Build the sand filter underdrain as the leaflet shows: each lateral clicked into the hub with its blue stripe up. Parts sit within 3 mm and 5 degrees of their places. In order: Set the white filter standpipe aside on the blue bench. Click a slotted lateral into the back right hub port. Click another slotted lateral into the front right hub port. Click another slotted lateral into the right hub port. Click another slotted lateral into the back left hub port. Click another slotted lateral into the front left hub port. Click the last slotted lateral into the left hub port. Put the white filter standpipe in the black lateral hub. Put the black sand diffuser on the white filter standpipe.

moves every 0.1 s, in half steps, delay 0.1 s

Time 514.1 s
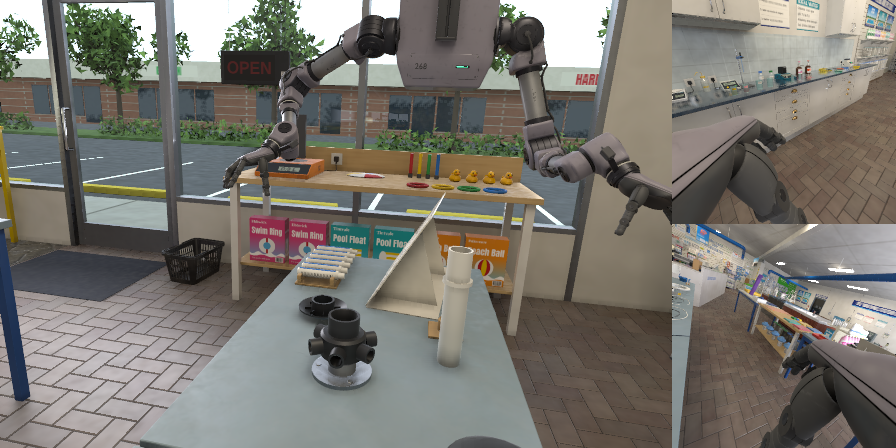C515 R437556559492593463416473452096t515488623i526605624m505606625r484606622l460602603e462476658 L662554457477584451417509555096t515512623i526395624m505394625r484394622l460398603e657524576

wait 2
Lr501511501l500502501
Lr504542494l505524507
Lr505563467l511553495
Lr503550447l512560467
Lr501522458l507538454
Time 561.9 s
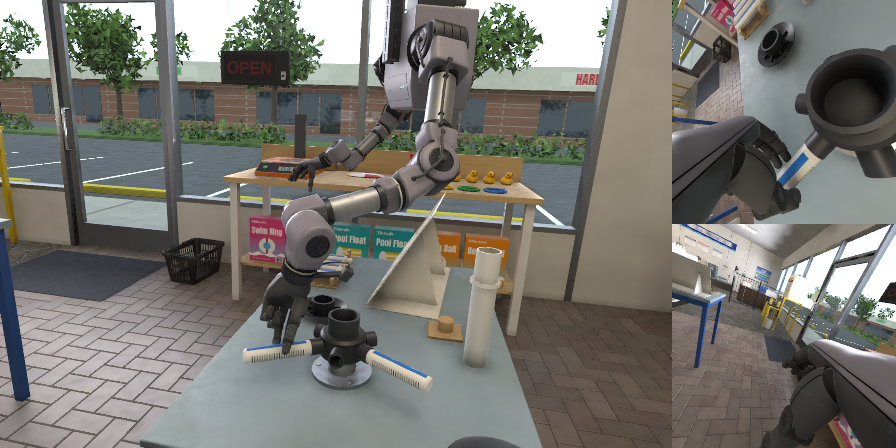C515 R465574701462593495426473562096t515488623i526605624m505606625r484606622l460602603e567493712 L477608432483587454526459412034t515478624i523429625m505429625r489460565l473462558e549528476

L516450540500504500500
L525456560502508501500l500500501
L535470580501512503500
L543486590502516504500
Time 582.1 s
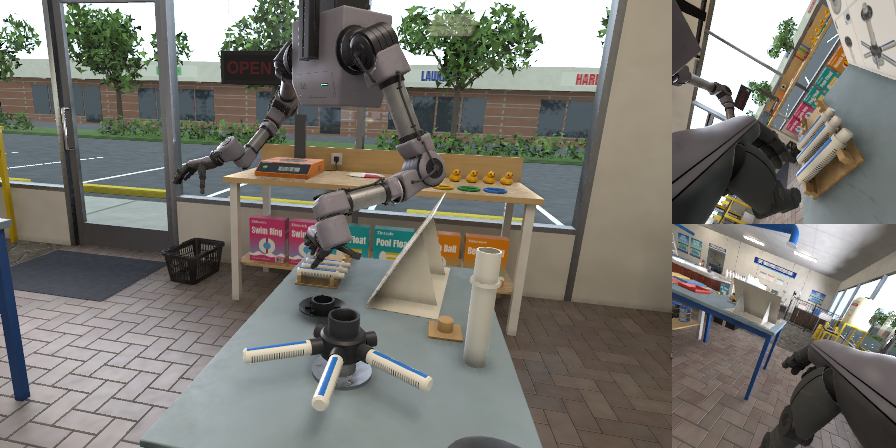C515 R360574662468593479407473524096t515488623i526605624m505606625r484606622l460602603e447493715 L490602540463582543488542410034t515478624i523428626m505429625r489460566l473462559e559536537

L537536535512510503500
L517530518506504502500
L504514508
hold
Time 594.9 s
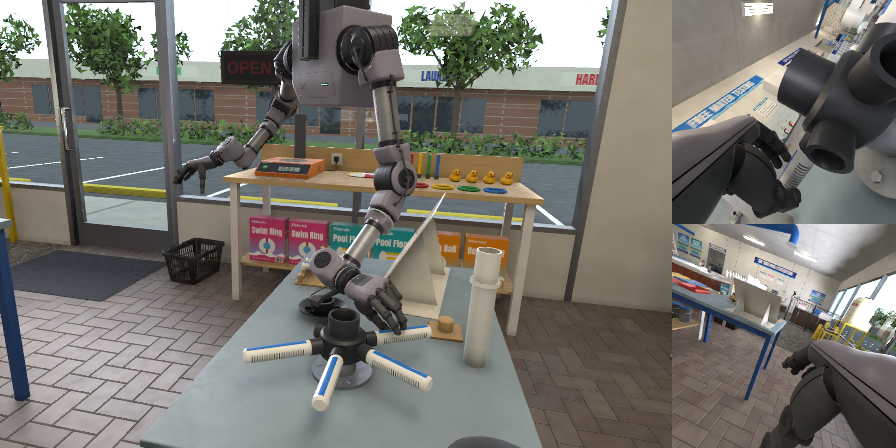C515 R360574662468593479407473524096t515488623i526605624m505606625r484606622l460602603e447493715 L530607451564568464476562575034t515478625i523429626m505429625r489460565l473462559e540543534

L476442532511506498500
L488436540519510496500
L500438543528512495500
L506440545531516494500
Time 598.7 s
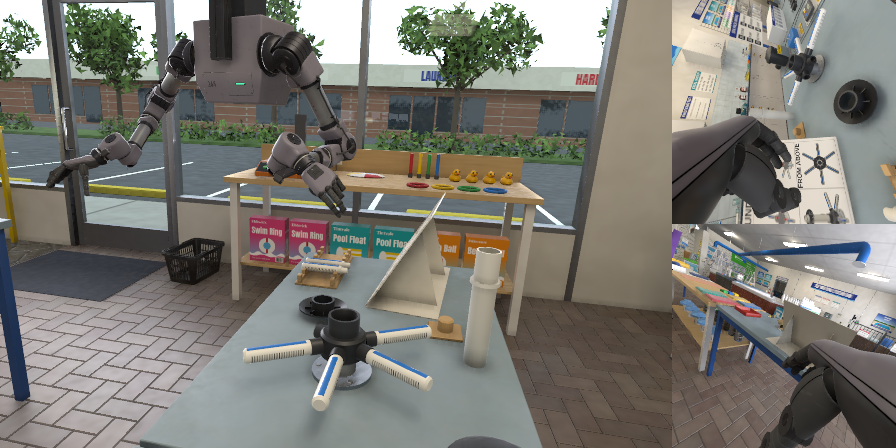C515 R266573624481593467406473478096t515488623i526605624m505606625r484606622l460602603e319493711 L501566542559578523464499593034t515478625i523429626m505429625r489460566l473462559e504528625

hold
hold
hold
hold
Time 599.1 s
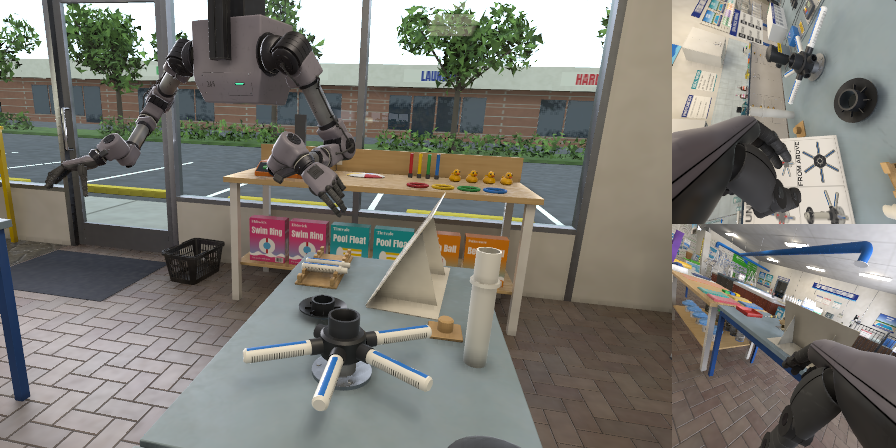C515 R266574623482593467406474478096t515488623i526605624m505606625r484606622l460602603e318493710 L501566543559577524464499593034t515478625i523429626m505429625r489460566l473462559e504529625

hold
L496512507503506502500
L488526514507512504500
L483542525512518508500
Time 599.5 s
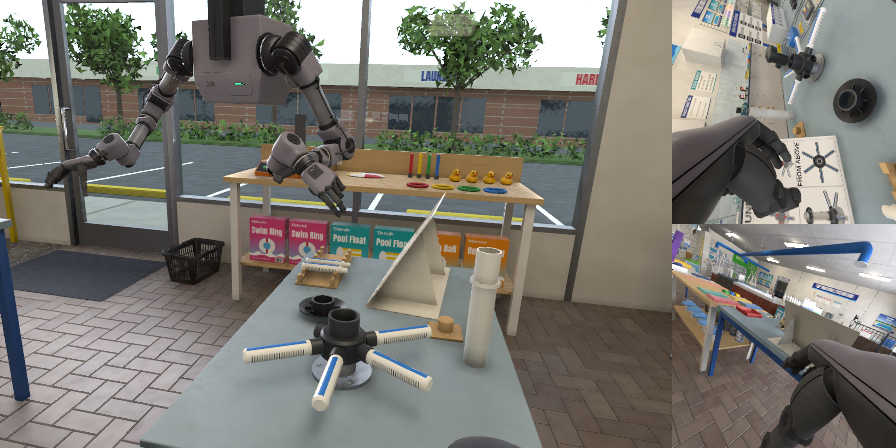C515 R266574623482593467406473478096t515488623i526605624m505606625r484606622l460602603e318493710 L501567543559578523465498594034t515478625i523429626m505429625r489460566l473462559e503528626

L478554529515522510500
L475562534517526511500
L474566535515528513500
L474566538517530514500
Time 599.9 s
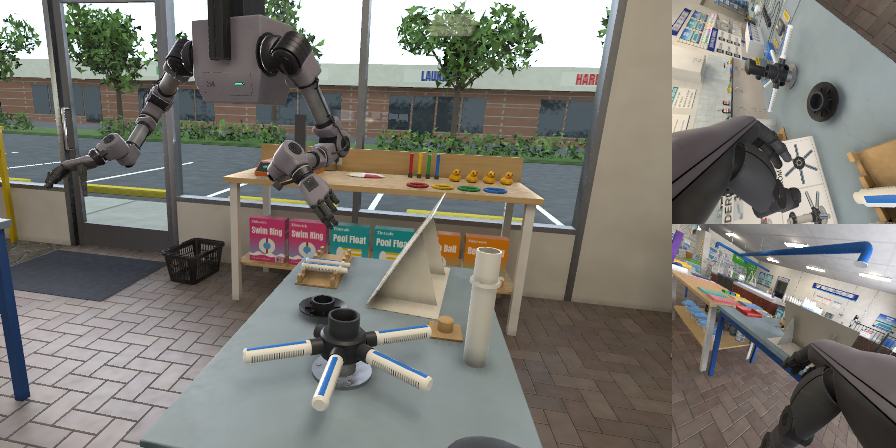C515 R266574623482593467406473478096t515488623i526605624m505606625r484606622l460602603e318493710 L496577549557579522480487597034t515478625i523429626m505429625r489460566l473462559e498526634

L474568538517530514500
L473568537517530514500
L474570538517528514500
L477570538515526513500
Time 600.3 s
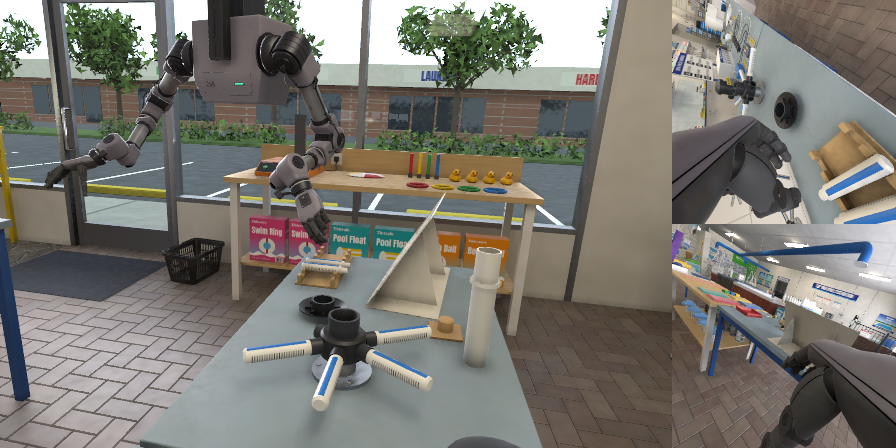C515 R266574623482593467406473478096t515488623i526605624m505606625r484606622l460602603e318493710 L491591556555581520502474597034t515478625i523429626m505429625r489460566l473462559e495523641

L483568532512522511500
L492558523507516507500
L501544513
L504524505
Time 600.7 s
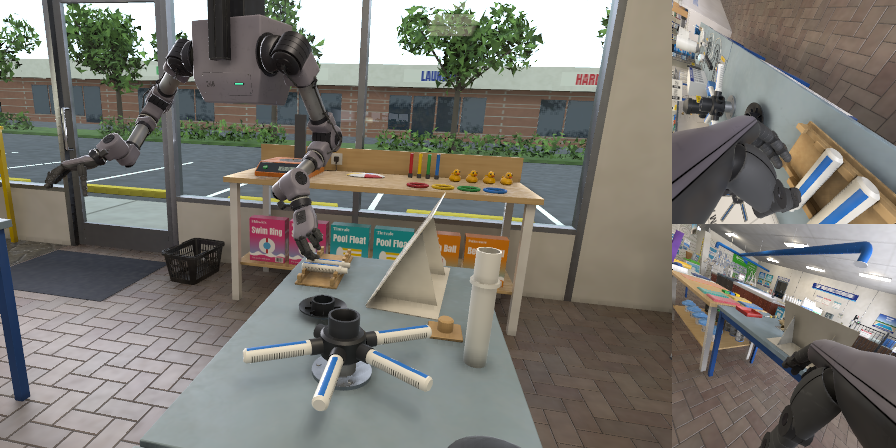C515 R266574623482593467406473478096t515488623i526605624m505606625r484606622l460602603e318493710 L487605563553583519519466592034t515478625i523429626m505429625r489460566l473462559e493522644

L503508499500500500500
hold
hold
hold
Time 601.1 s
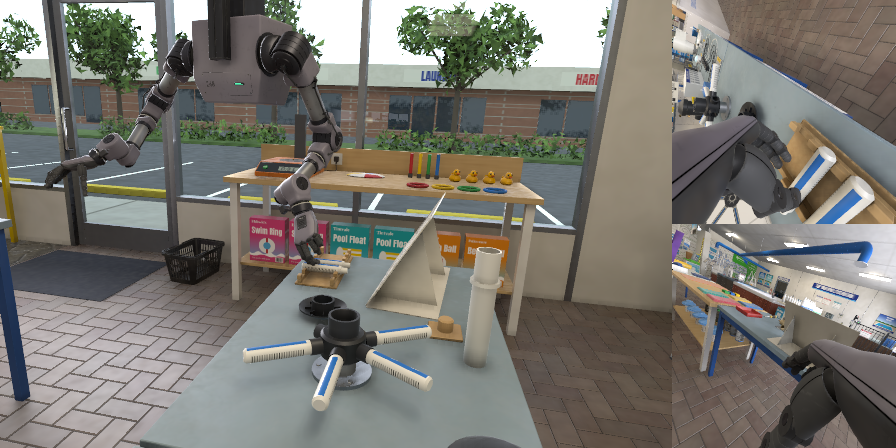C515 R266574623482593467406473478096t515488623i526605624m505606625r484606622l460602603e318493710 L488608563552583519520466592034t515478625i523429626m505429625r489460566l473462559e493523643

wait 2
L508512503
L514524505
L518528505
L517526504
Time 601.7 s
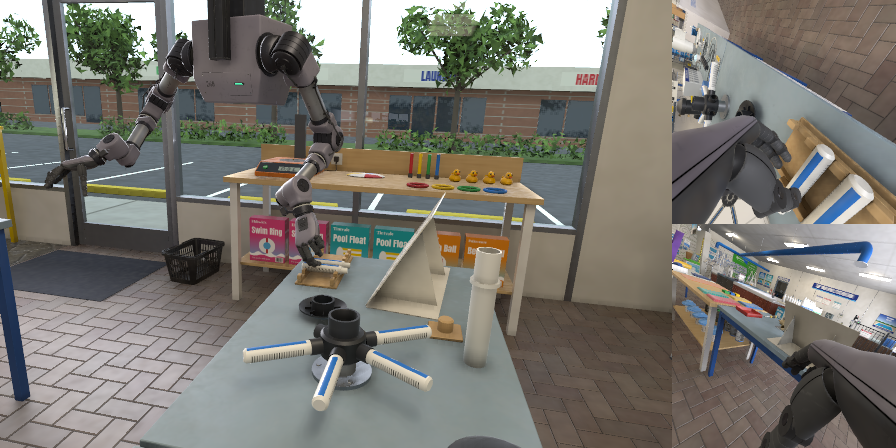C515 R266574623482593467406473478096t515488623i526605624m505606625r484606622l460602603e318493710 L489610564553583519520466592034t515478625i523429626m505429625r489460566l473462559e494523643

L515524506
L515524506502500501500t500497500i500503500m500502500
L514522505t500494500i499506500m500505500
L512518503t500494500i499506500m500505500
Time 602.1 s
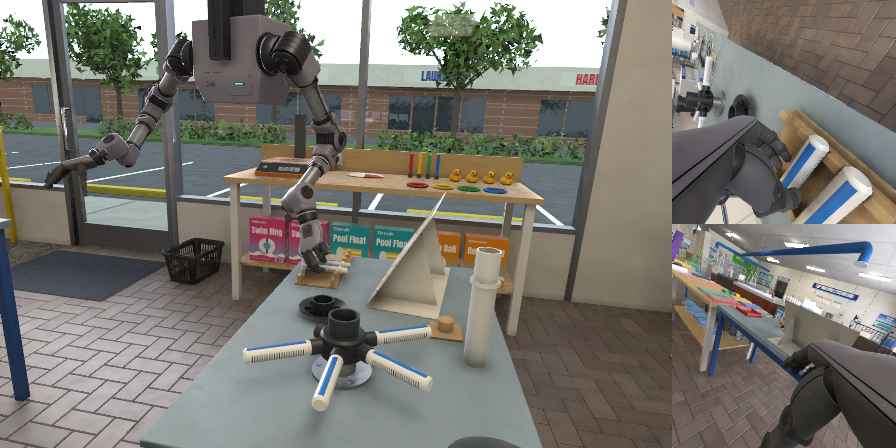C515 R266574623482593467406473478096t515488623i526605624m505606625r484606622l460602603e318493710 L492616565552583520520466592033t515477625i523429626m505429625r489460566l473462559e497523641

L507512504t500494500i499506500m500505500
Lt500499500i500502500m500505500
Lt500498499i500502499m500501500
Lt501486496i499507498m500504498r500500499l500500499
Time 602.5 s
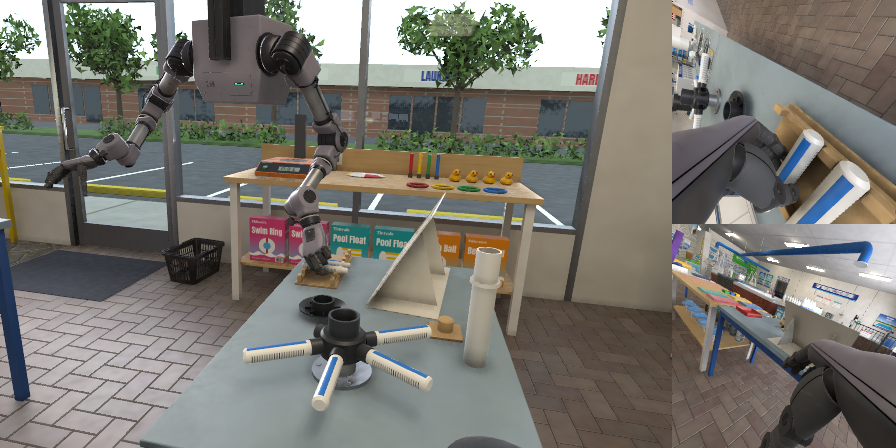C515 R266574623482593467406473478096t515488623i526605624m505606625r484606622l460602603e318493710 L494618565552583520520465592023t515473625i522435626m505435626r489460566l473462559e498523640

Lt503474491i499512496m500509495r500500497l500500497
Lt504467487i499516494m500514493
L500496500t504469488m500514494r500500497
L500482500r500500497l500500498
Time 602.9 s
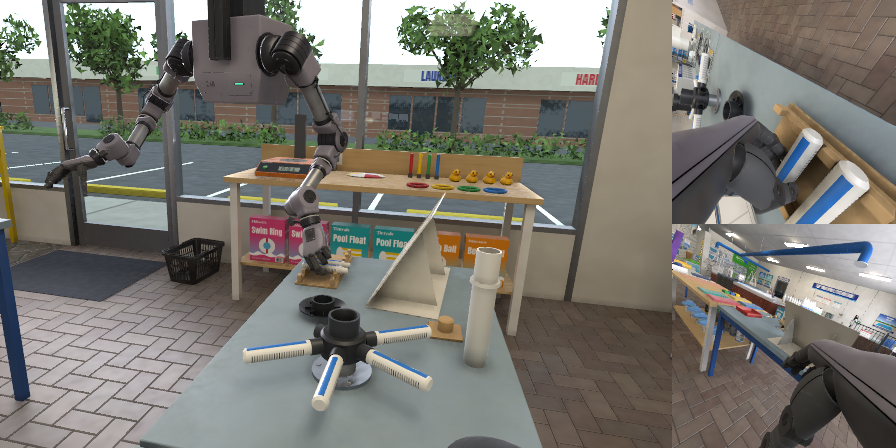C515 R266574623482593467406473478096t515488623i526605624m505606625r484606622l460602603e318493710 L494618565552583520520465592020t514471624i522436625m505435625r489460564l473462557e498523640

L499464497l500500498
L497446486500502500500r500500497l500500498
L495438472500506500500l500499498
L485452439498510499500r500499497l500499498
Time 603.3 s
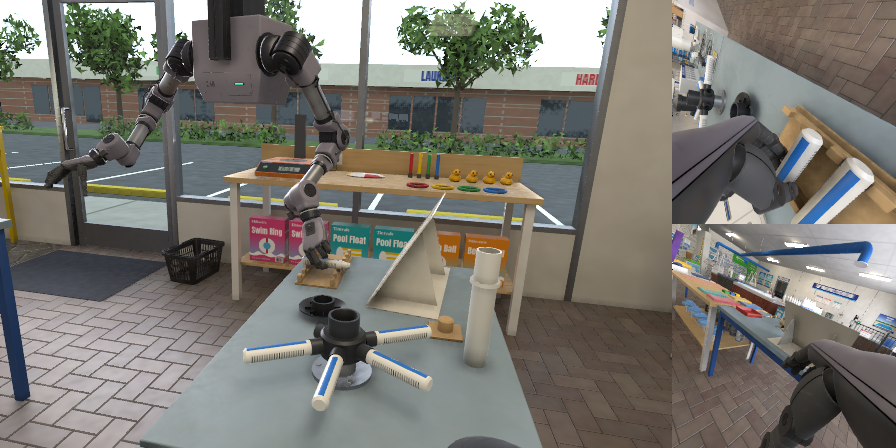C515 R266574623482593467406473478096t515488623i526605624m505606625r484606622l460602603e318493710 L494612565552583520521465592020t514471624i522437625m505435625r489460561l473462555e499521641

L478474408499514497500
L472490384499518497500r500499498l500499498
L474496386499520497500
L476500389499520497500r500499498
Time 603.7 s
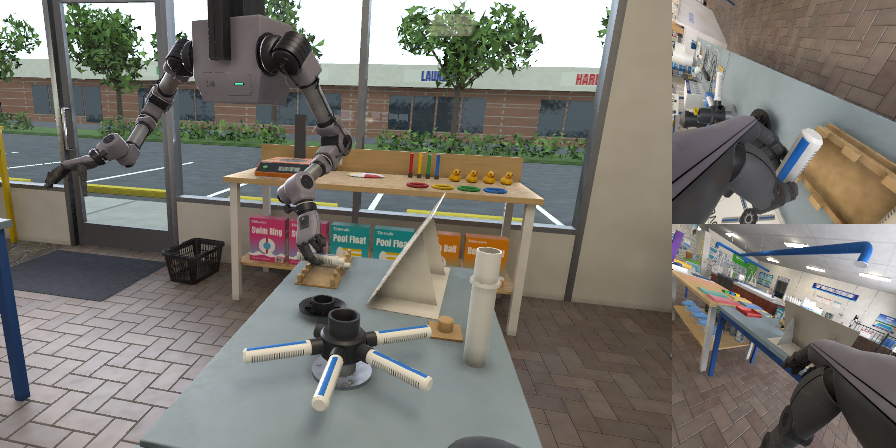C515 R266574623482593467406473478096t515488623i526605624m505606625r484606622l460602603e318493710 L490605547555583514529466589020t514471624i522437625m505435625r488459558l473461553e501527631

L475500387501520498500
L474502386501520498500
L474502388498520499500
L475502387498520499500
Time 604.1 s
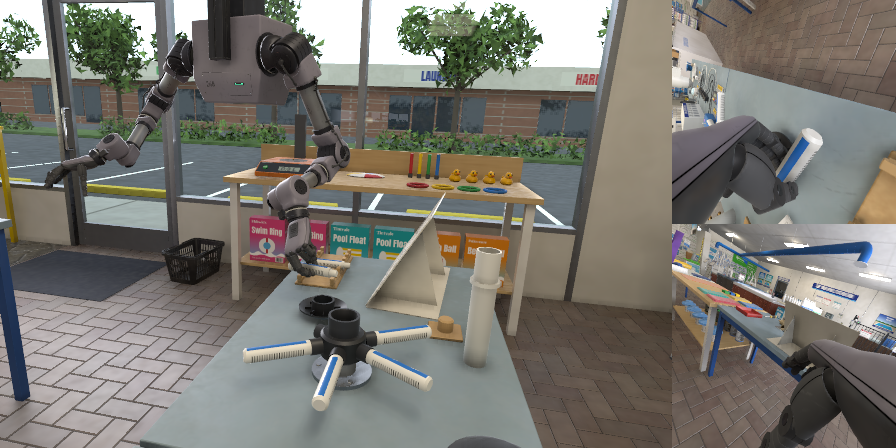C515 R266574623482593467406473478096t515488623i526605624m505606625r484606622l460602603e318493710 L485605524557582507541464584020t514471624i522437625m505435625r488458556l472460552e498536612

L477500388498518499500
L478500386501518498500
L476502385501520498500
L478502386498520499500
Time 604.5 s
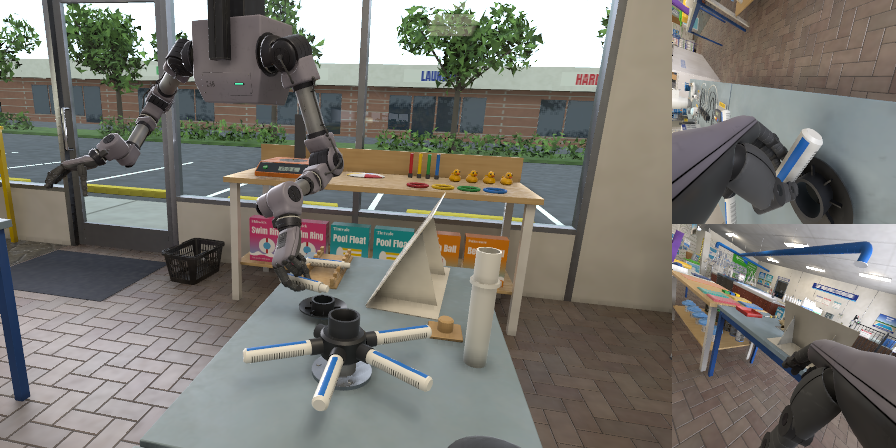C515 R266574623482593467406473478096t515488623i526605624m505606625r484606622l460602603e318493710 L480606500559581499551464578020t514471624i522437625m505435625r488458556l472460552e492540593

L480502387498520499500
L484506392500518500500
L487512397500516500500
L497520426498512499500
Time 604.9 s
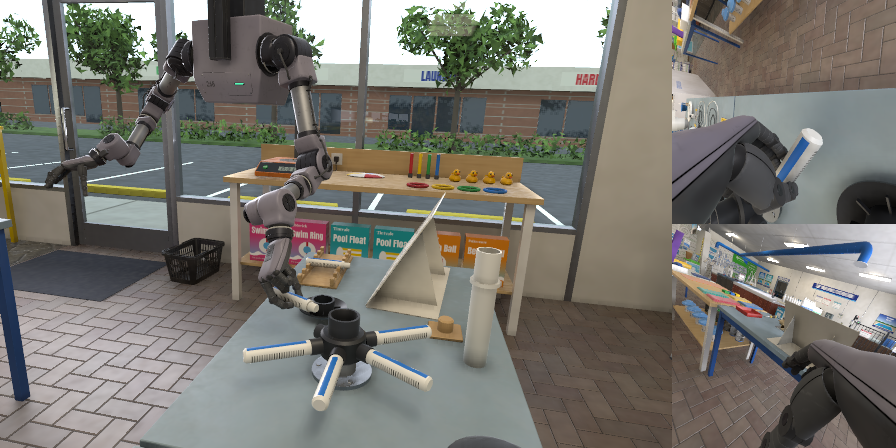C515 R266574623482593467406473478096t515488623i526605624m505606625r484606622l460602603e318493710 L476607477559580491561463570020t514471624i522437625m505435625r488458556l472460552e483540572

L506526456
L507520483500502500500
hold
hold
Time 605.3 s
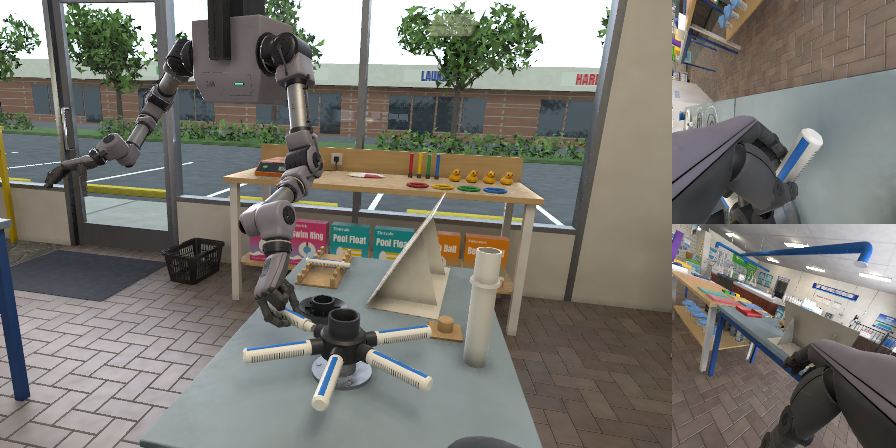C515 R266574623482593467406473478096t515488623i526605624m505606625r484606622l460602603e318493710 L477611465559580488565463566020t514471624i522437625m505435625r488458556l472460552e477538561

hold
hold
hold
hold
L501500498504498498500
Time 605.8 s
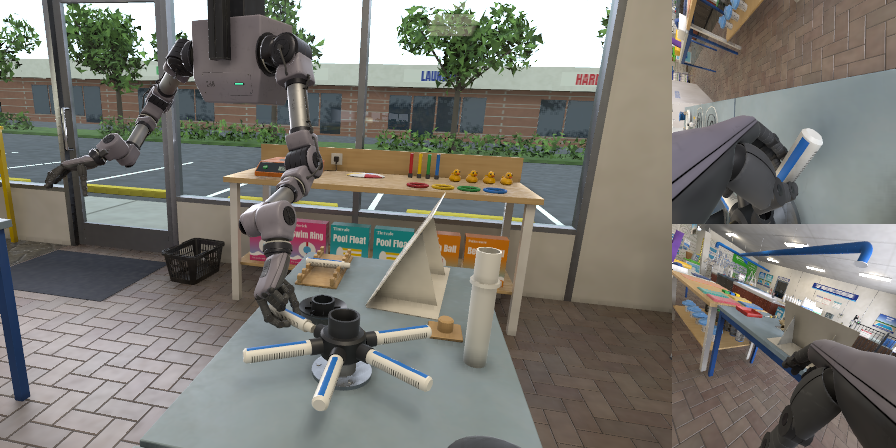C515 R266574623482593467406473478096t515488623i526605624m505606625r484606622l460602603e318493710 L477611465558580488565463566020t514471624i522437625m505435625r488458556l472460552e477538561

L502500497508496496500
L502500494510496492500
L503500495510496492500
L503500495510496492500
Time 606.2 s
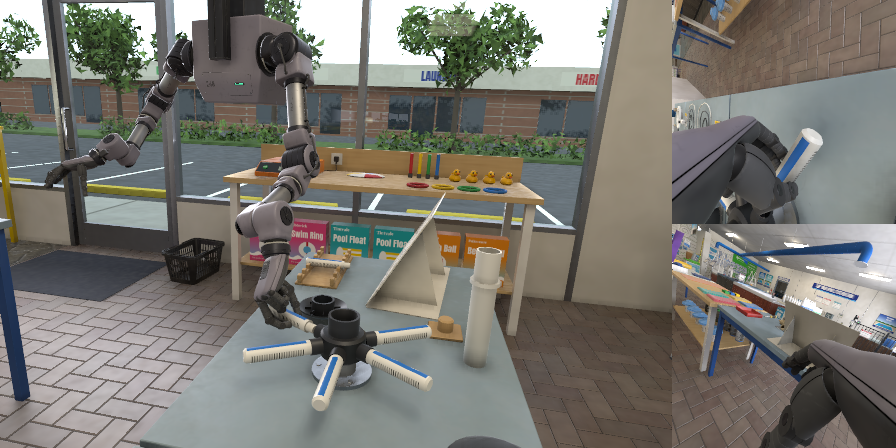C515 R266574623482593467406473478096t515488623i526605624m505606625r484606622l460602603e318493710 L477611465562578494562457566020t514471624i522437625m505435625r488458556l472460552e475537558

L503500495509496494500
L506500492
L512500489
L516500487
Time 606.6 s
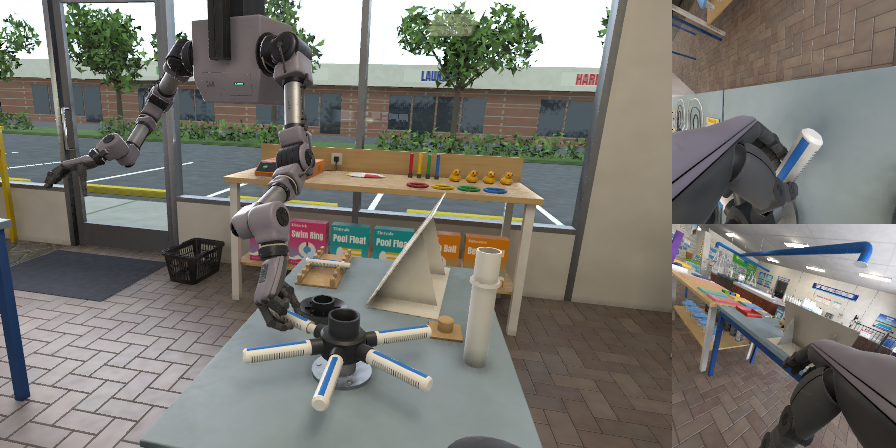C515 R266574623482593467406473478096t515488623i526605624m505606625r484606622l460602603e318493710 L478611464564577499559452565020t514471624i522437625m505435625r488458556l472460552e472535554

L515498486
L513498485
L515500486
L516500487
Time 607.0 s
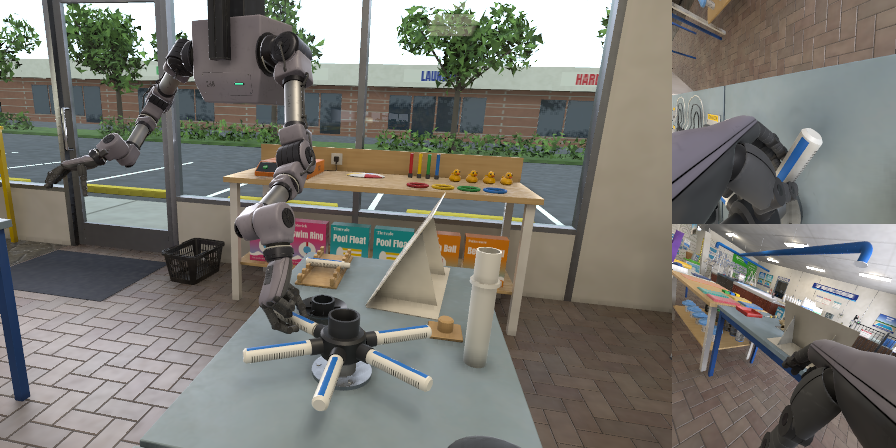C515 R266574623482593467406473478096t515488623i526605624m505606625r484606622l460602603e318493710 L481611461564577499559452565020t514471624i522437625m505435624r488458556l472460552e472534551

L515500486
L518498483
L522496481
hold
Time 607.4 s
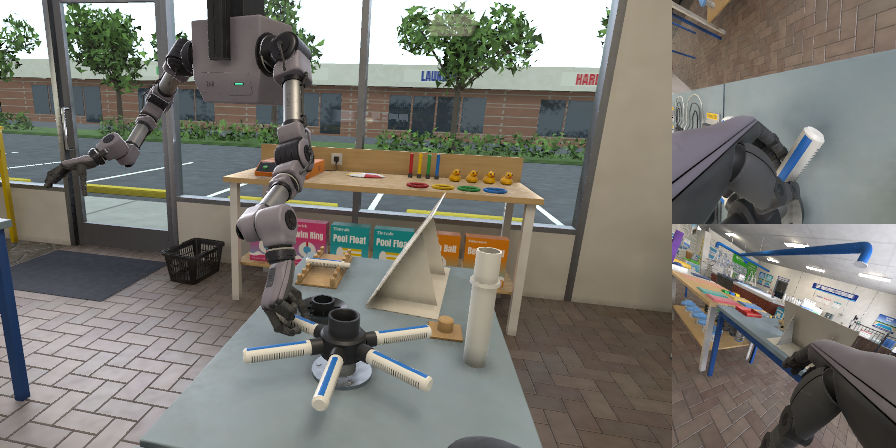C515 R265573623481593467406473478096t515488623i526605624m505606625r484606622l460602603e318493710 L482611460564577499559452565019t517471624i522437625m505437624r488458556l472460552e472532548

hold
L514496490
L507496497
L499498504
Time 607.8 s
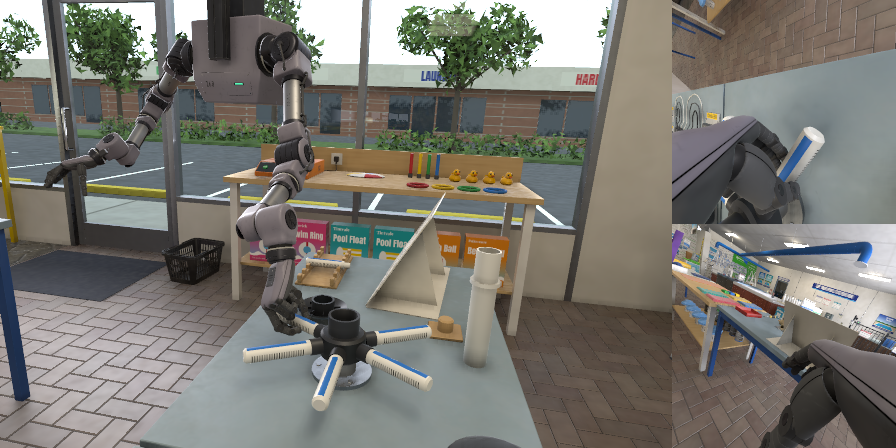C515 R266574623482593467406473478096t515488623i526605624m505606625r484606622l460602603e318493710 L482611460564577499559452565019t516472624i522438624m505437624r488458556l472460552e472532548

L494498508
L494500508
hold
hold
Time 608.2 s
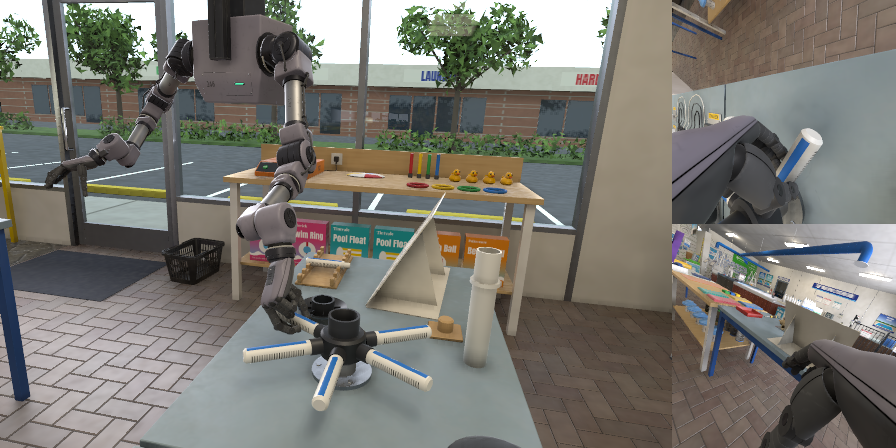C515 R266574622482593467406473478096t515488623i526605624m505606625r484606622l460602603e318493710 L482610460564577498559452565020t515471624i522437625m505436624r488458556l472460552e472533550

L499502502t503477492i499512496m500511496r500499500l500499499
L500502500t501492498i500504499m500504499r500499500l500500499
Lt500501500i500499500m500499500r500501500l500501500
Lr500501500l500501501
Li500499500m500499500
Lt500500499i500499500m500499500
